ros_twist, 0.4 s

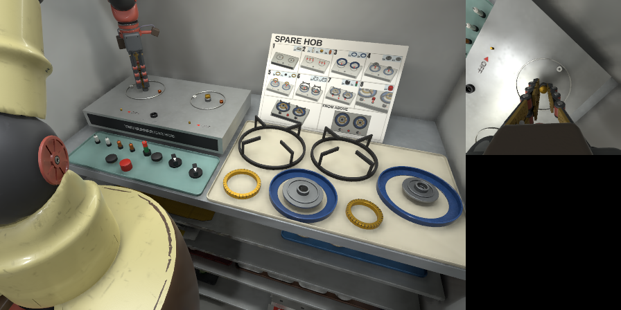R 728 244 924, 0 1 -100, 82 57 0, 17. Base. Camera -120 -295 1381, 73 17 -66, 22 -98 -1

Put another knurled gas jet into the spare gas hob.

twist: {linear: {x: 0.012, y: 0.002, z: 0.001}, angular: {x: -0.02, y: 0.02, z: -2.14}}
gripper: {position: 0.007}
cmd_vel: {linear: {x: 0.000, y: 0.000}, angular: {z: 0.000}}
